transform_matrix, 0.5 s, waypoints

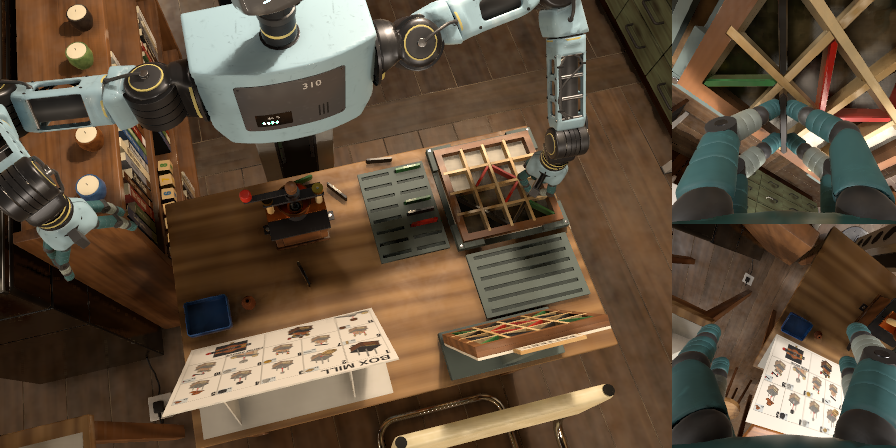R 285 -393 354, 0 0 -100, -50 87 0, 112, tips 19 -66 131, 19 66 131, -19 66 131, -19 -66 131. L 247 538 39, -3 5 -100, -72 -69 -1, 0, tips 19 7 130, 19 -9 131, -19 -8 130, -19 8 130. Base. Camera 686 -37 1232, -35 6 -93, 23 97 -2
right matrix: -0.868 -0.497 0.000 0.285 -0.497 0.868 -0.001 -0.393 0.001 -0.001 -1.000 0.354; gripper: 0.112; thumb: 0.019 -0.066 0.131; index: 0.019 0.066 0.131; middle: -0.019 0.066 0.131; ring: -0.019 -0.066 0.131
left matrix: 0.693 -0.720 -0.028 0.247 -0.719 -0.693 0.048 0.538 -0.053 -0.013 -0.998 0.039; gripper: 0.000; thumb: 0.019 0.007 0.130; index: 0.019 -0.009 0.131; middle: -0.019 -0.008 0.130; ring: -0.019 0.008 0.130
base: 0.000 0.000 0.000

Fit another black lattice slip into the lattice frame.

right matrix: -0.868 -0.497 0.000 0.285 -0.497 0.868 0.000 -0.393 0.000 0.000 -1.000 0.353
left matrix: 0.694 -0.719 0.016 0.246 -0.720 -0.694 0.012 0.539 0.003 -0.020 -1.000 0.036; thumb: 0.019 -0.020 0.113; index: 0.019 0.033 0.093; middle: -0.019 0.033 0.095; ring: -0.019 -0.032 0.097
